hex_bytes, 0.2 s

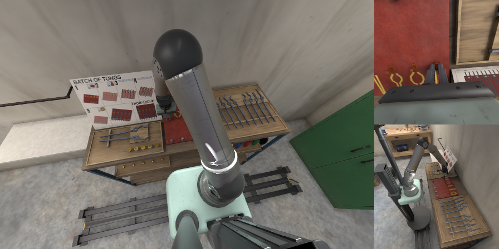R -118 651 455, 0 100 0, -98 0 -19, 9. Base. Camera 685, 0 85 53, 100 0 0

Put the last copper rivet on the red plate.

7FD80781A800800800FFF800800800
